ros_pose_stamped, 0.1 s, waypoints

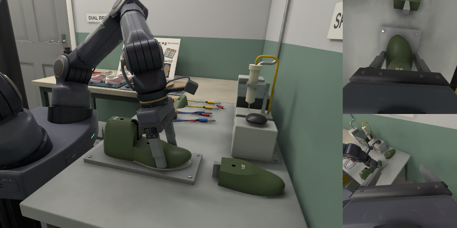R 341 -488 326, 77 35 -54, 40 -92 -3, 110. L 465 -183 35, 25 -5 -97, -22 -98 0, 79. Camera 498 -640 301, -5 94 -34, 100 7 3
right_pose: {position: {x: 0.3406, y: -0.4882, z: 0.3260}, orientation: {x: -0.861, y: -0.171, z: -0.466, w: 0.109}}
right_gripper: {position: 0.1100}
left_pose: {position: {x: 0.4649, y: -0.1831, z: 0.0355}, orientation: {x: 0.986, y: -0.108, z: 0.127, w: 0.012}}
left_gripper: {position: 0.0788}

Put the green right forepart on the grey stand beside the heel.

right_pose: {position: {x: 0.3402, y: -0.4878, z: 0.3263}, orientation: {x: -0.861, y: -0.174, z: -0.466, w: 0.109}}
left_pose: {position: {x: 0.4645, y: -0.1828, z: 0.0307}, orientation: {x: 0.985, y: -0.107, z: 0.131, w: 0.015}}
left_gripper: {position: 0.0988}
